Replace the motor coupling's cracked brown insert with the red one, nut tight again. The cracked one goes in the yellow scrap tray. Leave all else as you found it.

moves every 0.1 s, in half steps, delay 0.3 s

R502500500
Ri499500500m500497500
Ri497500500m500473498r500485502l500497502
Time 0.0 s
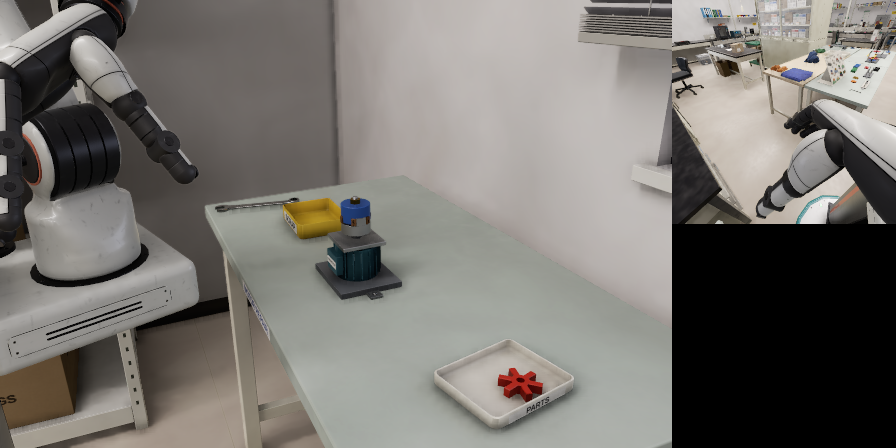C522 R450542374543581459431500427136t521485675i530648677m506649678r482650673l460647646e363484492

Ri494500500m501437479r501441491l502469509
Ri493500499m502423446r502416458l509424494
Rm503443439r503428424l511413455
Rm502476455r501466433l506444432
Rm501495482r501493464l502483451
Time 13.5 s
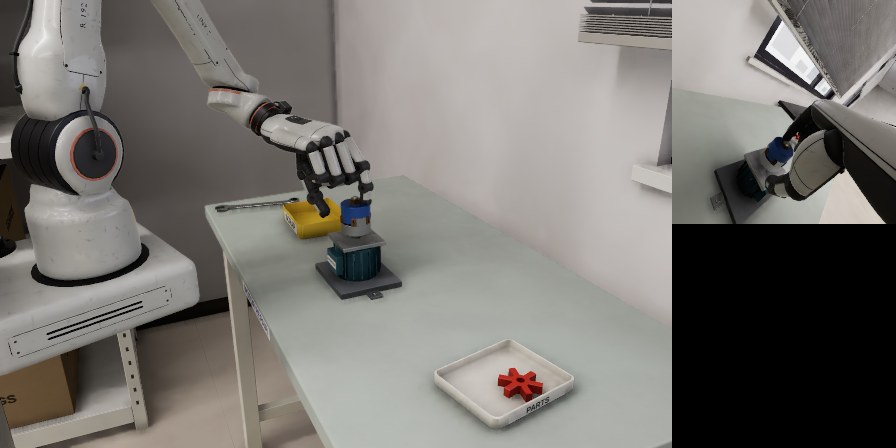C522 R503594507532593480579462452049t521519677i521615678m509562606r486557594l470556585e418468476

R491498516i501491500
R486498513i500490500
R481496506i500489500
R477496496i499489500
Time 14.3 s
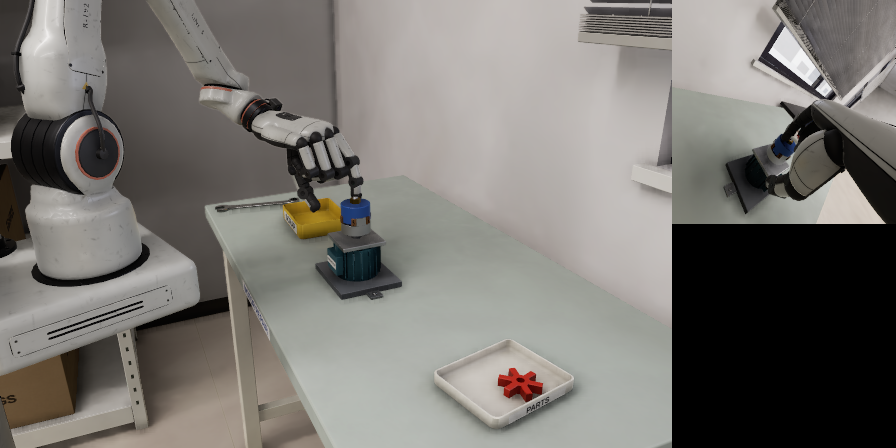C522 R498593513533593481580462453048t521519677i524613679m509562606r486557594l470556585e417468478

R495500474i499501500
R503500473i499503500
R515502481i500503500
R522502489i500504500
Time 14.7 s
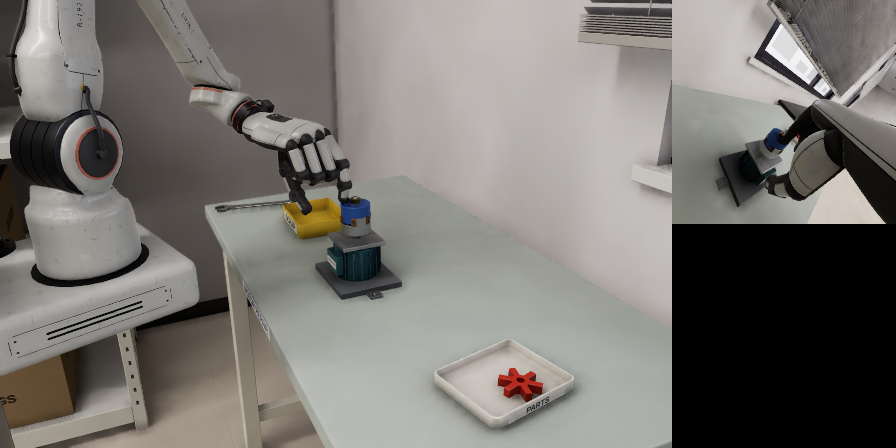C522 R495593509533593481579462452045t521519677i521608678m509562606r486557594l470556585e415467475

R523502502
R520502508i501503501
R514502511
R511502516
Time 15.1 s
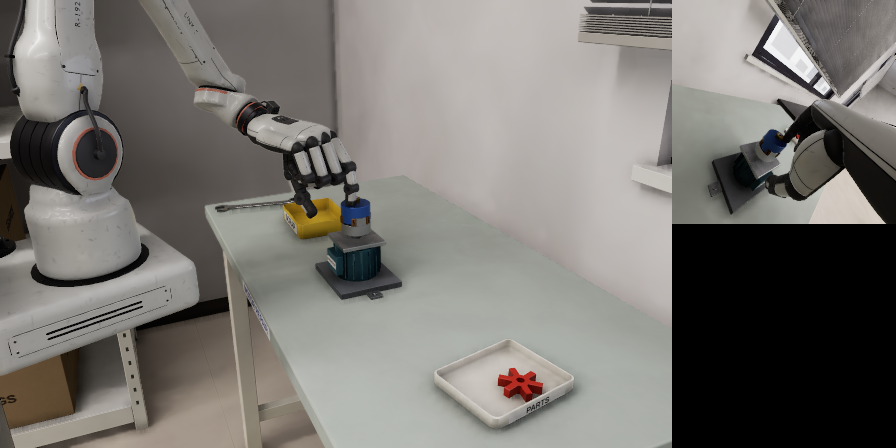C522 R498593505532593481579463452047t521519677i520612677m509562606r486557594l470556585e415467473

R509502516i502498500
R507500517i503495500
R502498518
R498498519i502492500
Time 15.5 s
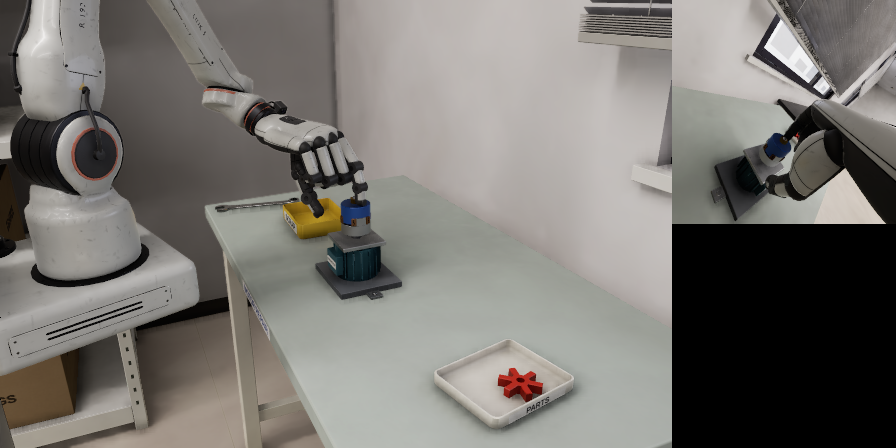C522 R501594507532593480579462451051t521519677i520619678m509562606r486557594l470556585e417468476

R491498516i501490500
R484496513i500489499
R479496506i499489499
R477496498i498490499
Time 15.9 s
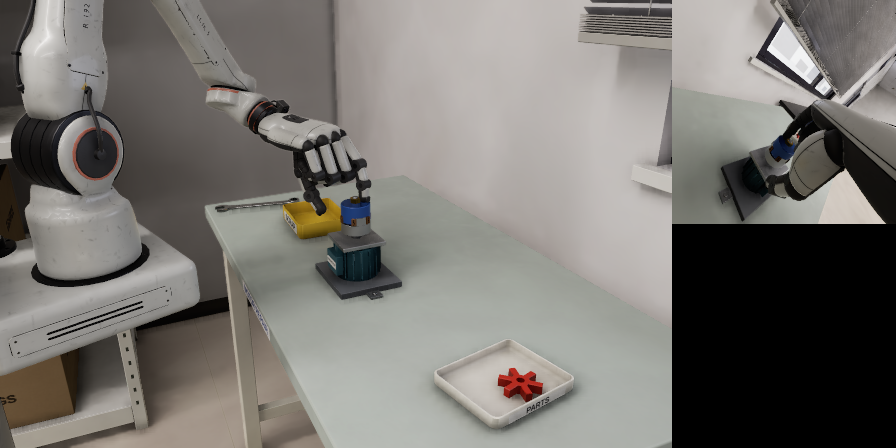C522 R502594511532593480579462451051t521519677i523620678m509562606r486557594l470556585e418468478

R477498488
R480498482
R481500477i498500500
R487500478i499502500
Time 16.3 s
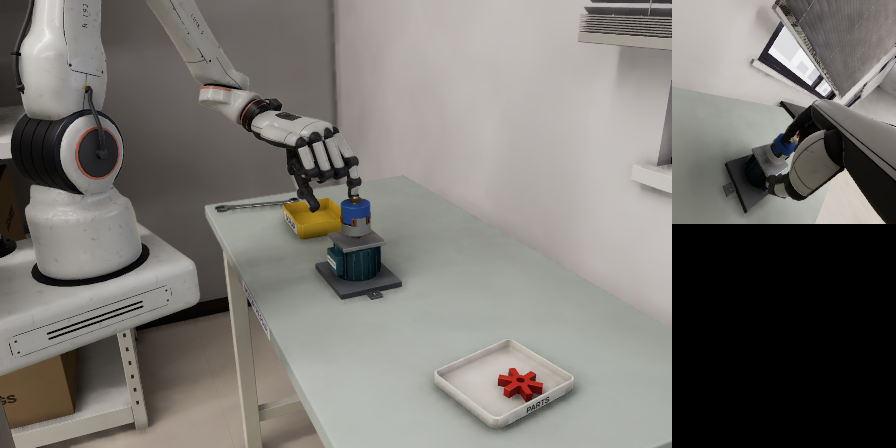C522 R498593513533593481579462453046t521519677i523609678m509562606r486557594l470556585e417468478

R495500476i499504500
R503500475i499504500
R515500481i500504501
R522502489
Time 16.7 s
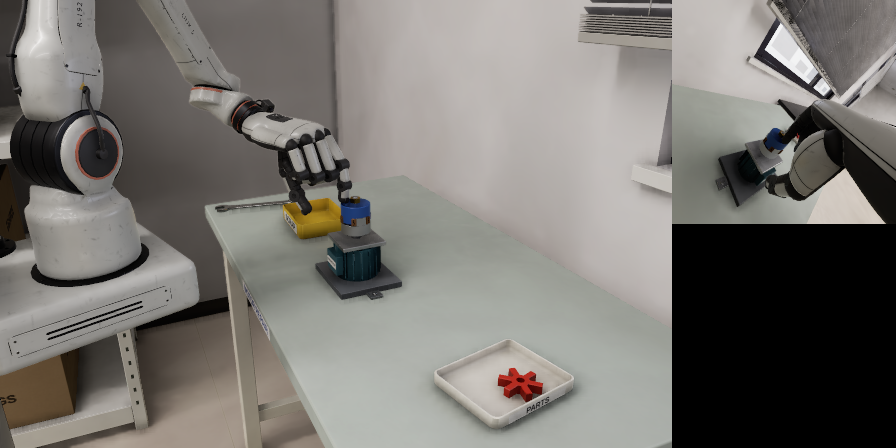C522 R495593508532593481579462452046t521519677i521609678m509562606r486557594l470556585e414467474

R523502502i501502500
R518502509
R515502513
R511502516
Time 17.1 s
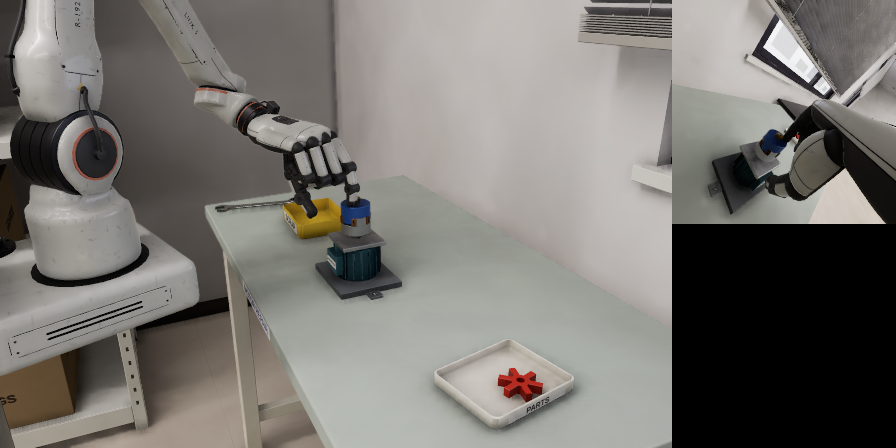C522 R498593505532593481579463451048t521519677i520613678m509562606r486557594l470556585e415467473

R509500516
R507500517i502495501
R502498518i502493501
R496496519i502491500
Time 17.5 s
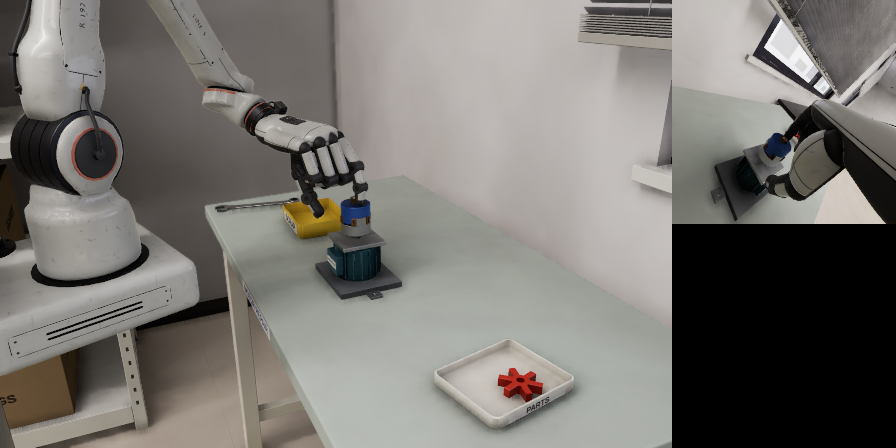C522 R501594507532593480579463451051t521519677i520619678m509562606r486557594l470556585e417468476

R491496518i502490500
R484496513i501488499
R479496506i499489499
R477496498i498491499
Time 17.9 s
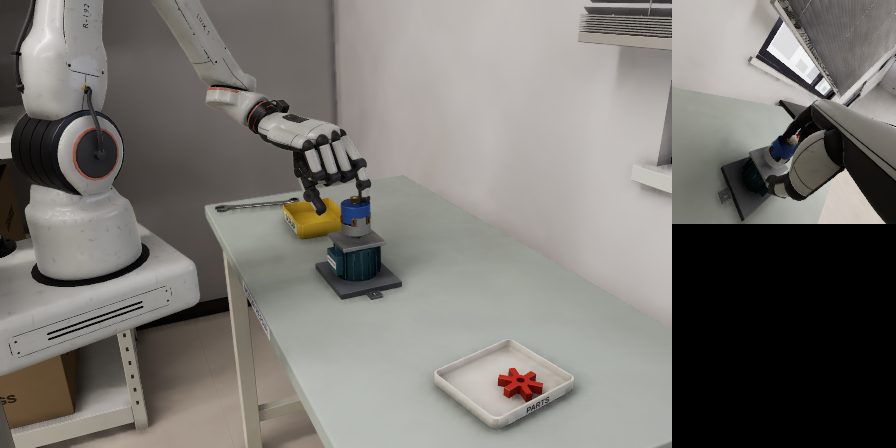C522 R502594511532593481579463451051t521519677i522620678m509562606r486557594l470556585e418468478

R480498490
R480498483i498499500
R481500477i498502500
R486500478i499504501
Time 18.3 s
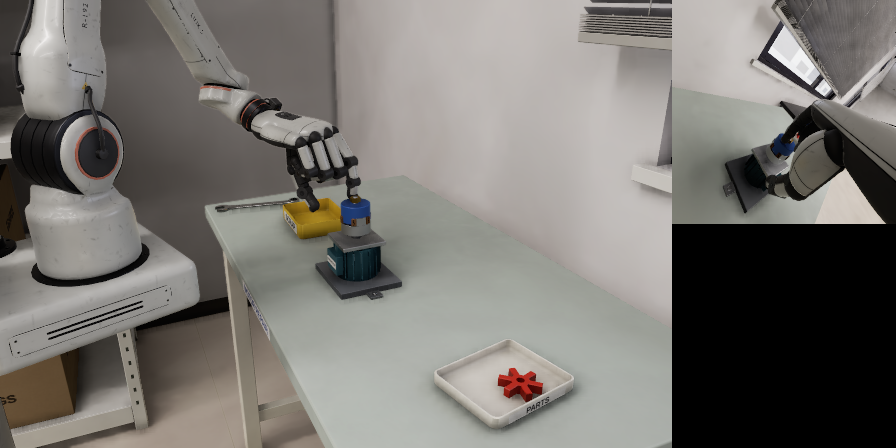C522 R498593513533593481579462452045t521519677i523608678m509562606r486557594l470556585e417468478

R495500476i499505501
R503500475i500505500
R515500481
R523500491
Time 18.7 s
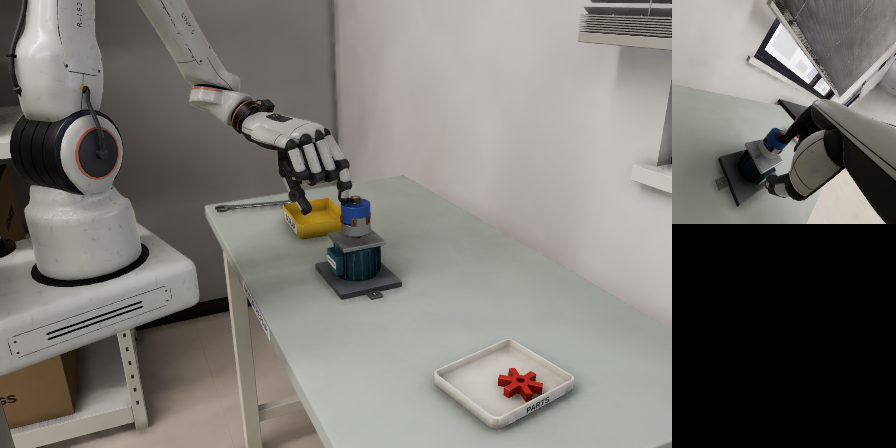C522 R495593509532593481579462452046t521519677i521610678m509562606r486557594l470556585e414467475

R523502502
R518502507
R514502511
R511502514i502499501
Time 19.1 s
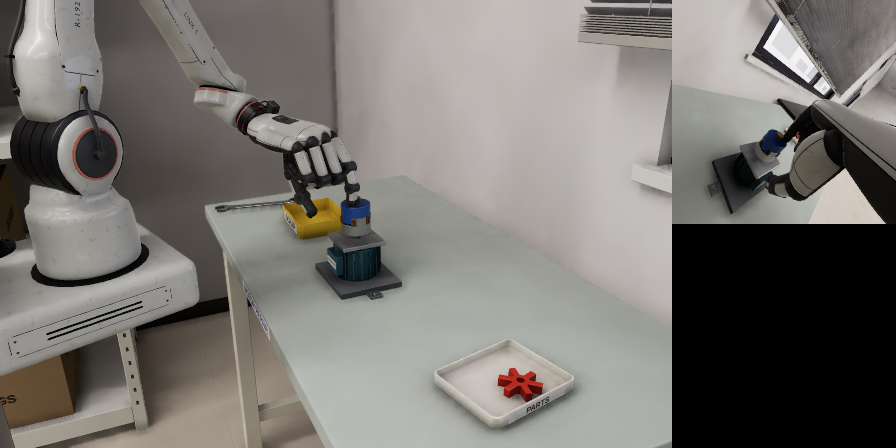C522 R499593505532593481579463451048t521519677i520614678m509562606r486557594l470556585e415467474

R507500513
hold
Ri502493500
Ri502492500
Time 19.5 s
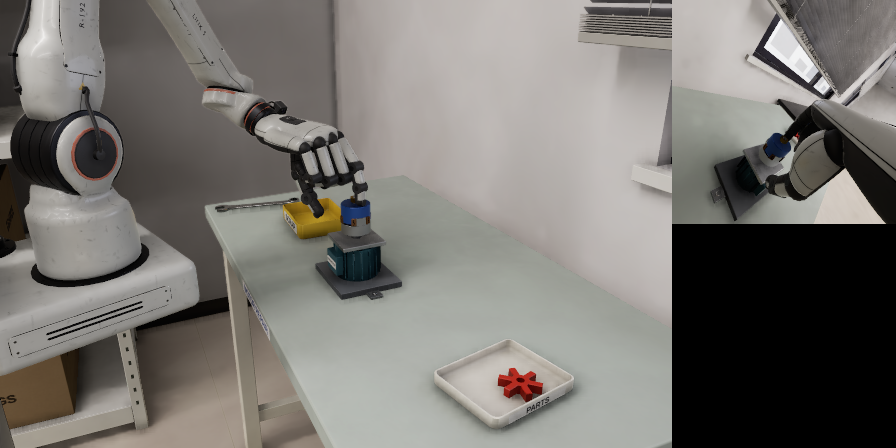C522 R501594507532593480579463451050t521519677i520619678m509562606r486557594l470556585e417468476

Ri502491500
Ri502490500
Ri501490499
Ri501489499
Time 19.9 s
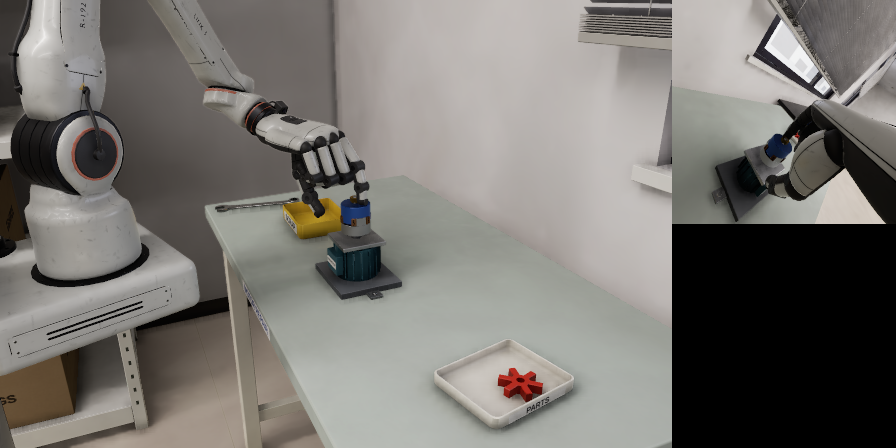C522 R501594507532593480579463451051t521519677i521619678m509562606r486557594l470556585e417468476

Ri501488499
hold
Ri501487499
Ri502487499
Ri502486499
R498498509i502486499
R501500514i502485499
R500500518
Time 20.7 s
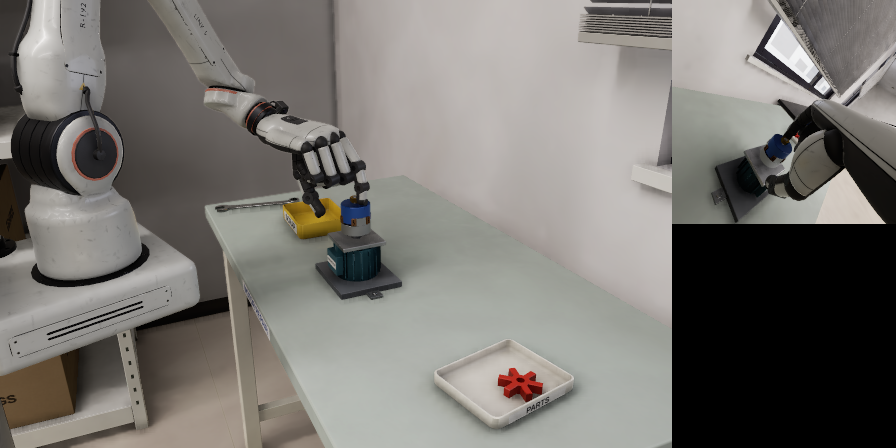C522 R501594507532593480579463451050t521519677i521617678m509562606r486557594l470556585e417468476

R498498523i502484499
R490498522
R483498516i500484499
R479498506
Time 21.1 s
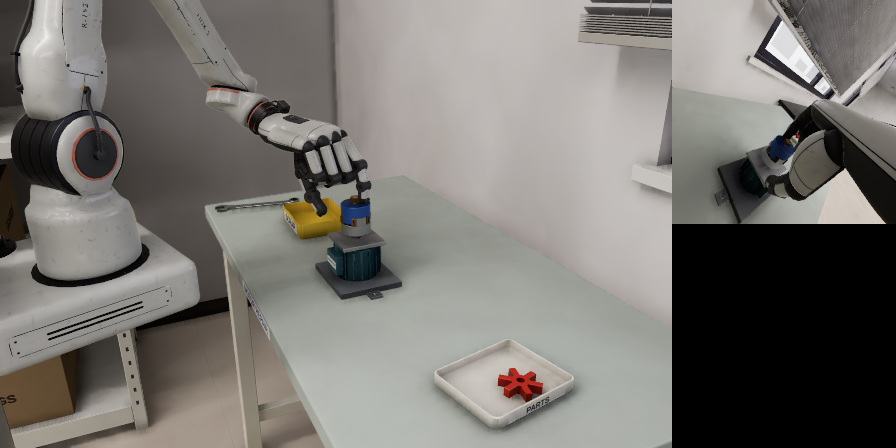C522 R502594509532593481579463451050t521519677i522617678m509562606r486557594l470556585e418468477

R478500500
R478500492i499494499
R479500486i499497500
R482500483i499501500
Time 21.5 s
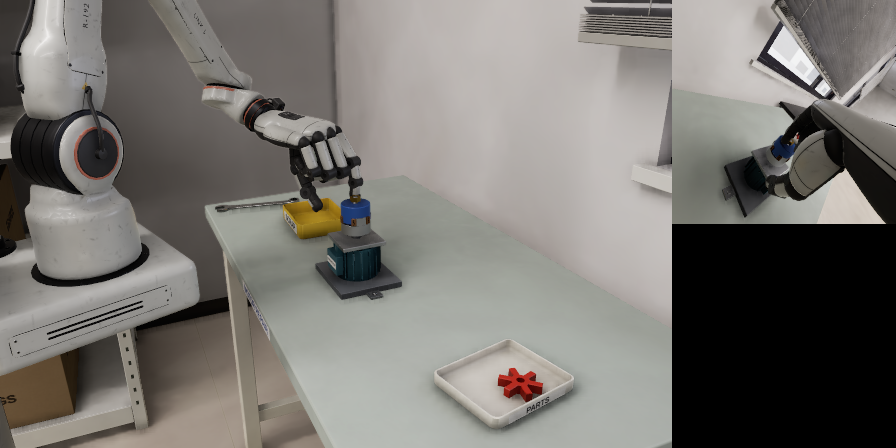C522 R500593513533592480579462452044t521519677i523606678m509562606r486557594l470556585e417468479

R484500481i499503500
R491502477i499505500
R499502474i499506501
R510500478i500507501
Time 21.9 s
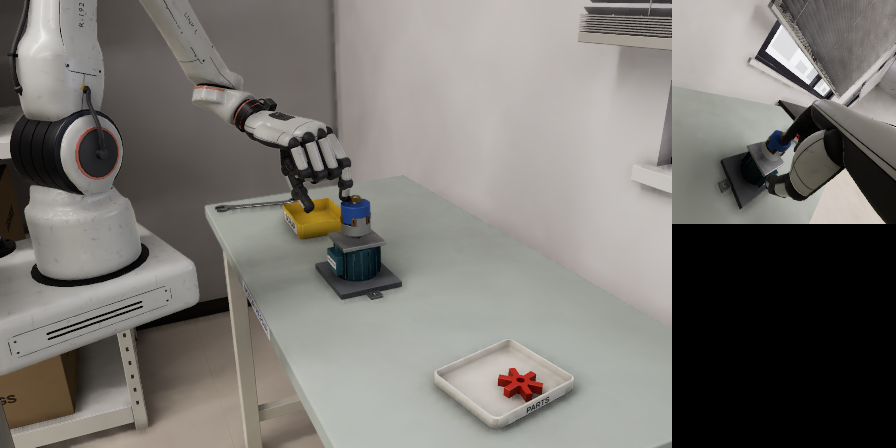C522 R496592510533592481579462452043t521519677i522605678m509562606r486557594l470556585e415467476

R520500486i500505500
R524502497
R522502506i500502500
R516500511
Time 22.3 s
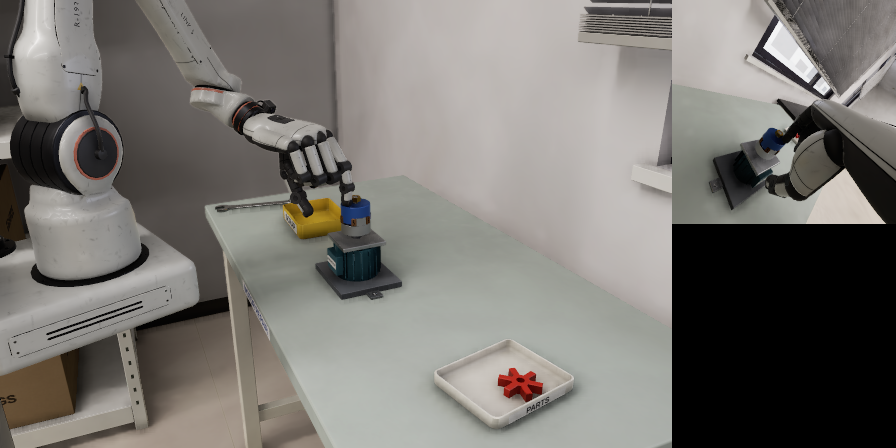C522 R496593506532593481579463452047t521519677i521612678m509562606r486557594l470556585e414467473

R513500514
R509500516i502498500
R505500517
R504500518i502494500
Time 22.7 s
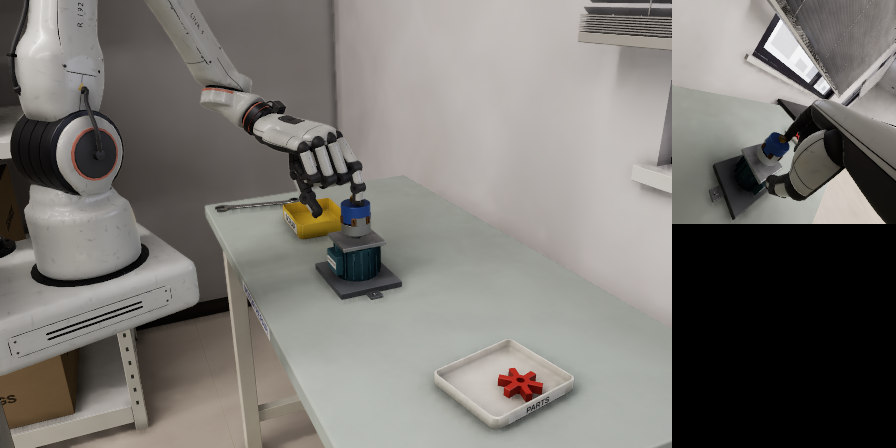C522 R501593507532593480579463451050t521519677i520617678m509562606r486557594l470556585e417467476

R500498518i502492500
R493496518i502491500
R487496515i501490500
R481496508i500490500
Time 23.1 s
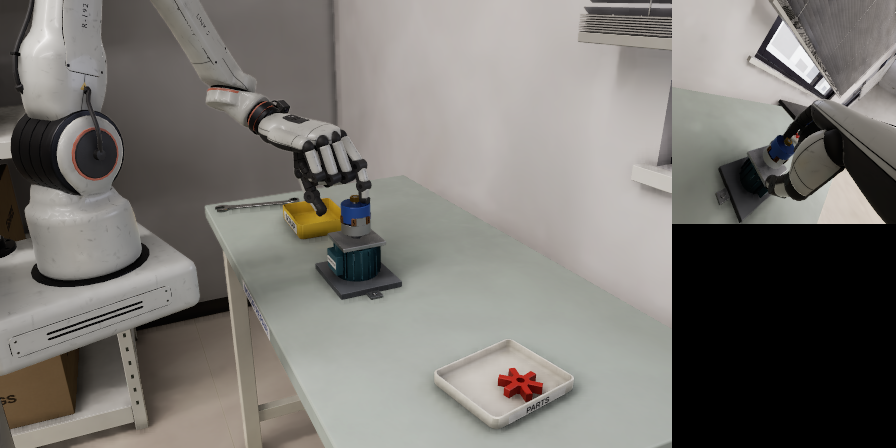C522 R502594510532593480579463451051t521519677i521620678m509562606r486557594l470556585e418468477

R476496501i499492499
R476496493
R481498485i498499500
R484498483i498502500
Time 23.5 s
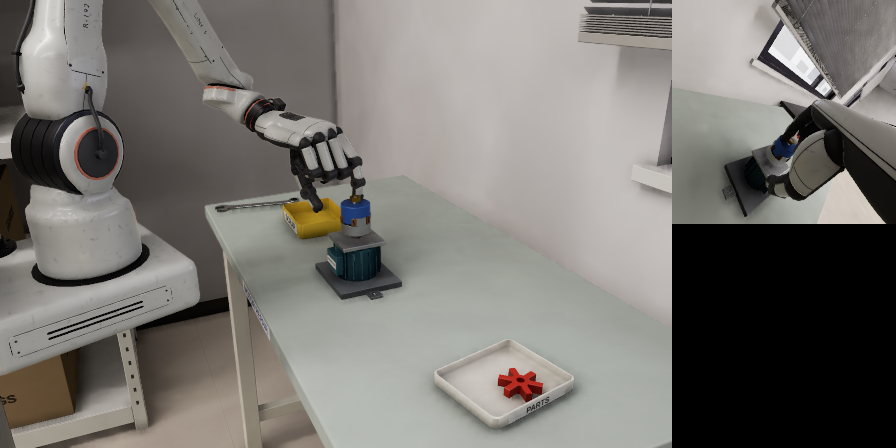C522 R499593513532593481579462452046t521519677i524610678m509562606r486557594l470556585e417468478

R486498480i498505501
R491498477i499506500
R499500474i500506500
R510502480
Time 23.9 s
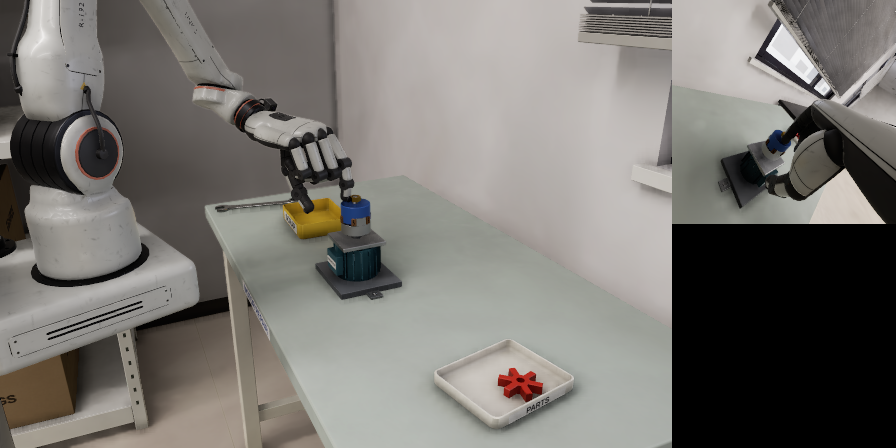C522 R496592510532593481579462452045t521519677i521608678m509562606r486557594l470556585e415467476

R520502488i500501500
R524502497
R521502504
R514502509i501499500
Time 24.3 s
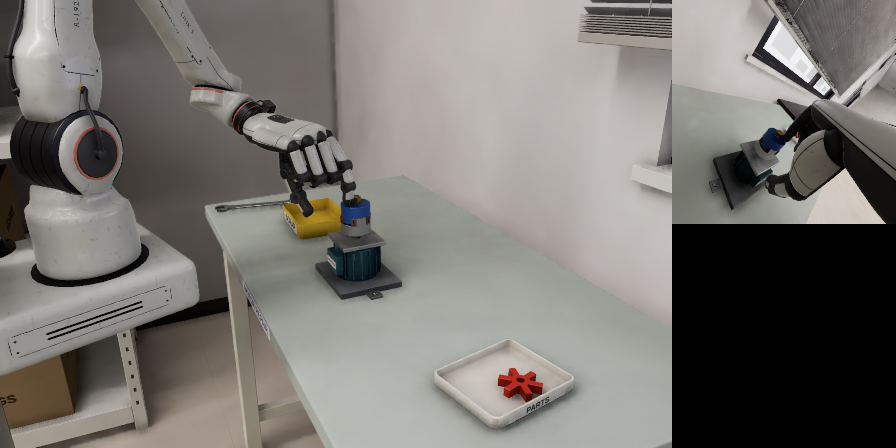C522 R496593506532593481579463452048t521519677i521615678m509562606r486557594l470556585e414467473

R511500514
R507500515i502496500
R507500515i502494500
R504498518i501492500
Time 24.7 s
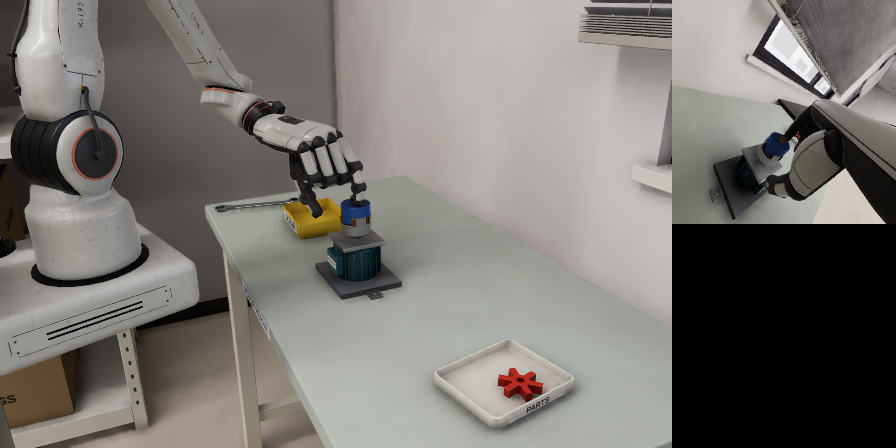C522 R500593506532593480579463451050t521519677i520618678m509562606r486557594l470556585e416467475

R498498519i501491500
R491498516i500491500
R486496513i500490500
R481496506i499491500
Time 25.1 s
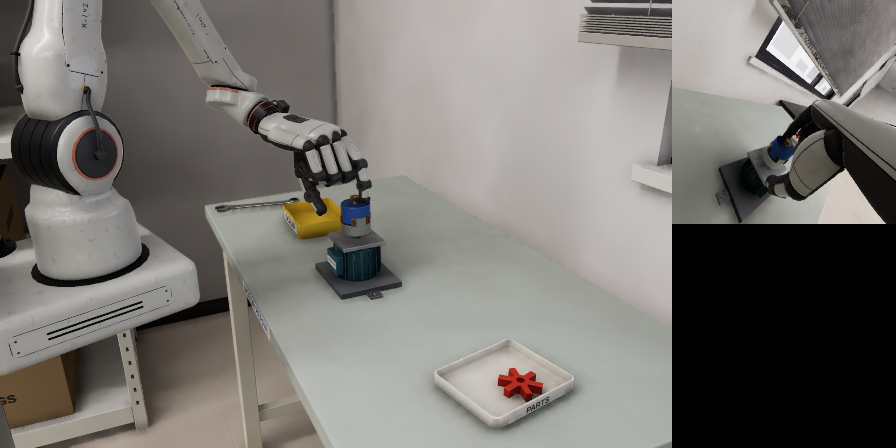C522 R502593510532593481579463452050t521519677i522619678m509562606r486557594l470556585e418468478

R477496498
R478498492
R481498485i498501500
R482500481i498503500
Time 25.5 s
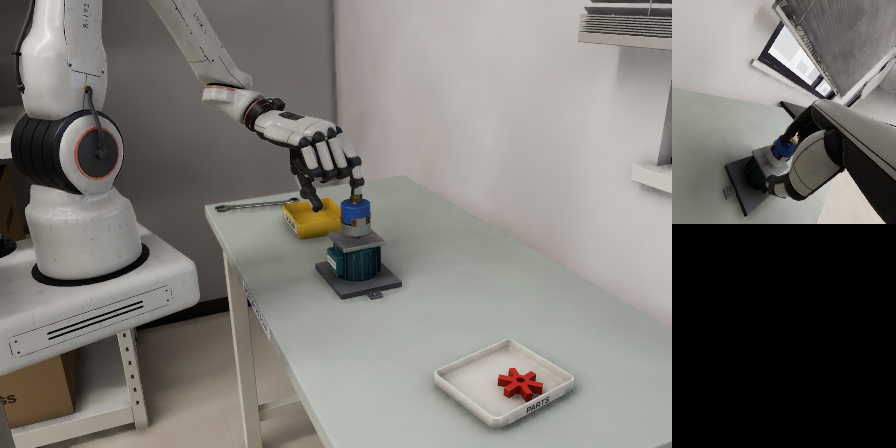C522 R499593513533593481579462452045t521519677i523608678m509562606r486557594l470556585e417468478

R484498481i499505500
R491498477i500506500
R501500473
R512502477
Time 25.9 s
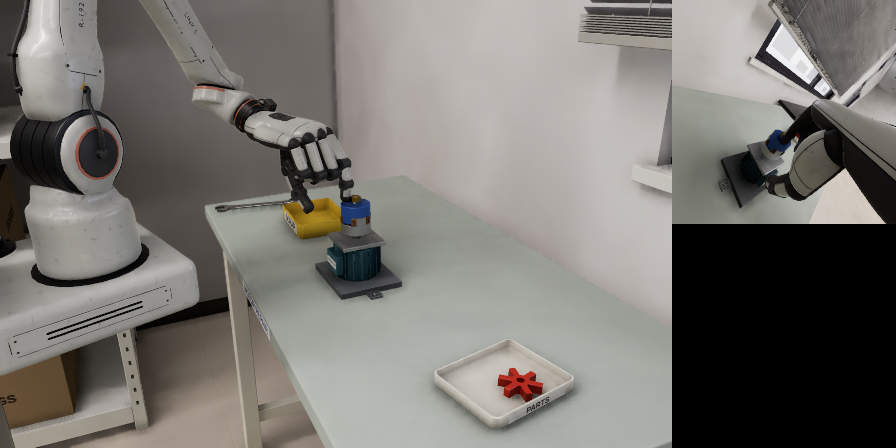C522 R495593510532593481579462452045t521519677i521609678m509562606r486557594l470556585e415467476

R520502488
R522500498
R519500504
R516502511
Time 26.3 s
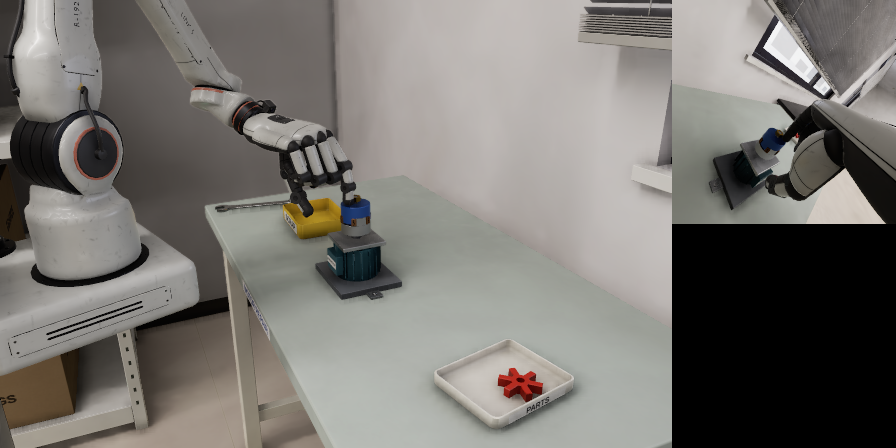C522 R497593505532593481579463452048t521519677i521614678m509562606r486557594l470556585e415467473

R513502514
R507500513i501497500
Ri501494500
Ri502493500
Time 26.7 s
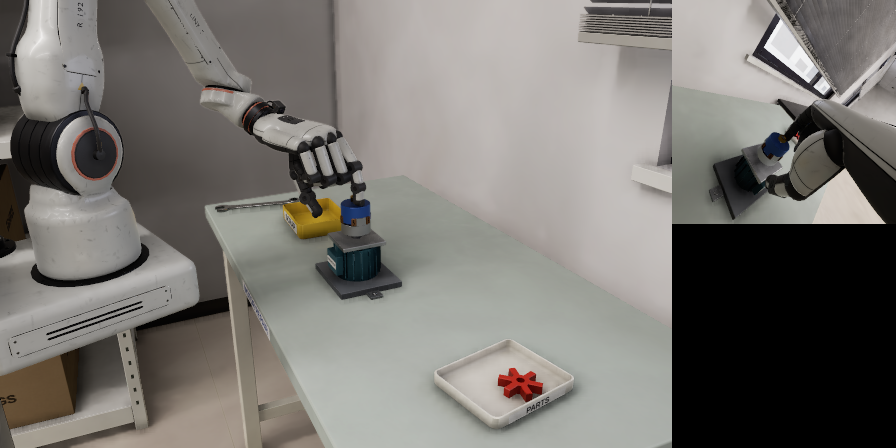C522 R500593507532593480579463451050t521519677i520618678m509562606r486557594l470556585e416467475

Ri502492500
Ri502491500
Ri501490499
Ri501489499
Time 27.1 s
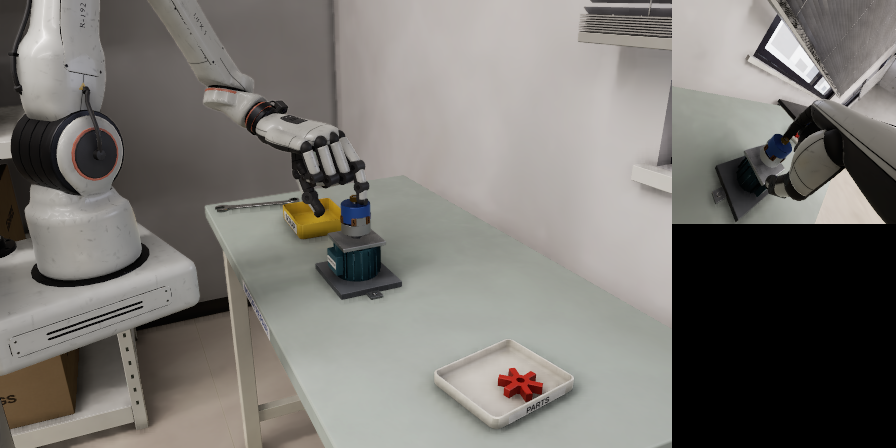C522 R501593507532593480579463451051t521519677i521619678m509562606r486557594l470556585e417468476

Ri501488499
hold
Ri502488500
Ri502487500
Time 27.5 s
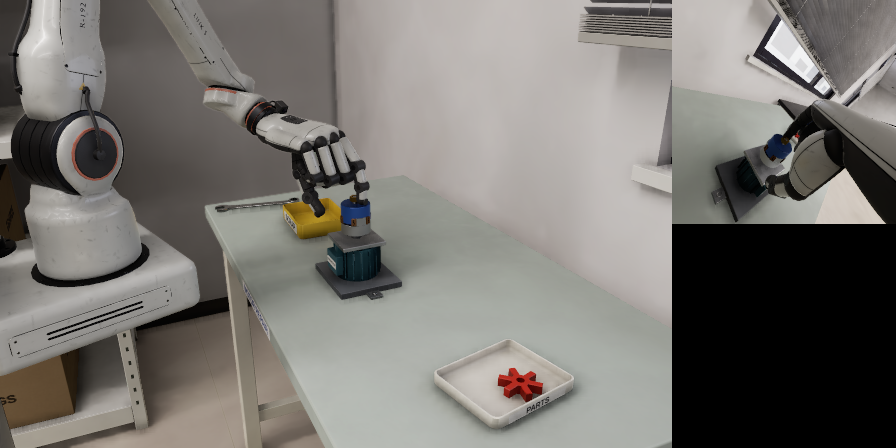C522 R501594507532593480579463451050t521519677i521618678m509562606r486557594l470556585e417468476

hold
Ri501486499
R499496504501496504500t501502498i501496500
R502490500506490509500t501507492i500499500
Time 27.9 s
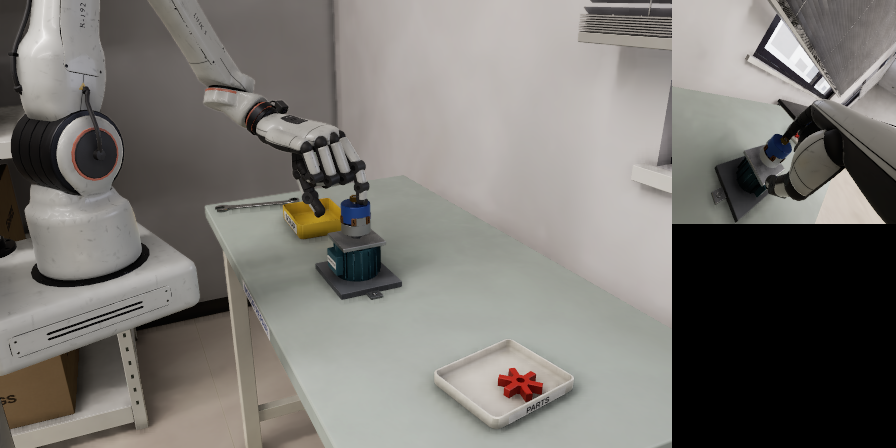C522 R501593507532593480579463451050t521519677i521617678m509562606r486557594l470556585e417468476

R505484495509484516500t501511482i501500500
R508482488511482522500t501508484
R512478487513482524500t500502492
R512478487513482526500t501504493
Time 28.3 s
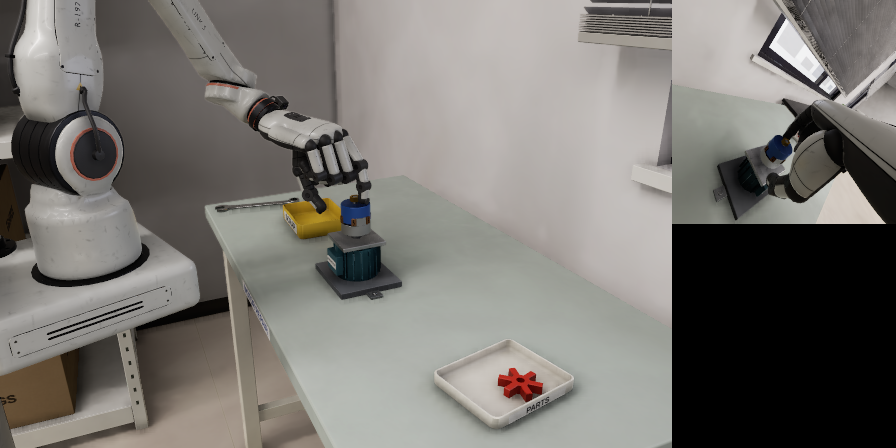C522 R502592507526595486584470455042t522527669i521617678m509562606r486557594l470556585e414466469

R510478490511482524500t501509495i499501500
R511480492508482521500t502512495i500497500
R509484492505486517500t502515495i501486499m500500497r500500497l500500498
R505492495t500495500i500497500m500499500r499500500l500499500
